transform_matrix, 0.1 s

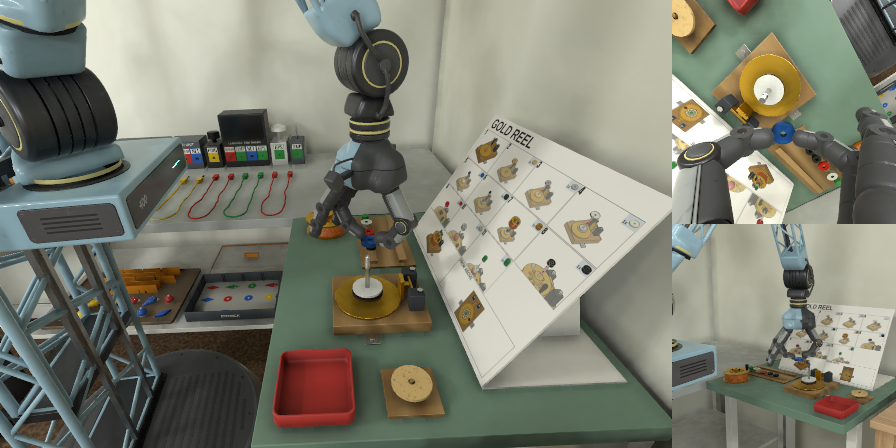R 555 -129 106, 1 0 -100, -67 74 0, 22, tips 0 -24 158, 30 101 174, 0 21 161, -30 99 175. Camera 444 -643 420, 9 88 -47, 99 -12 -4
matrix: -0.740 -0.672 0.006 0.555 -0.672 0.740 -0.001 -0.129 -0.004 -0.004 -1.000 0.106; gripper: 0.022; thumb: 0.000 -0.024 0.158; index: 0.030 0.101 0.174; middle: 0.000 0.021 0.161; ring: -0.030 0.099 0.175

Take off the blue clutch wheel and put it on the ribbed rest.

matrix: -0.619 -0.785 0.006 0.563 -0.785 0.619 0.000 -0.100 -0.004 -0.004 -1.000 0.086; gripper: 0.007; thumb: 0.000 -0.020 0.156; middle: 0.000 0.013 0.158; ring: -0.030 0.096 0.176
